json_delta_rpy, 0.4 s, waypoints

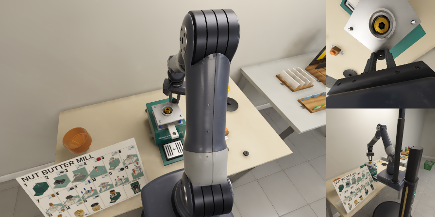R 503 -81 222, 0 0 -100, 50 87 0, 26. Base. Head -17 53. Camera 12 131 850, 58 -18 -80, -30 -96 0

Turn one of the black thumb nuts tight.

{"arm": {"position": {"x": 0.2, "y": 0.3, "z": 0.9}, "rotation": {"roll": 0.1, "pitch": -0.4, "yaw": -51.1}, "grip": 0.18}, "base": {"forward": 0.2, "left": -0.3, "turn_left": 0.0}}
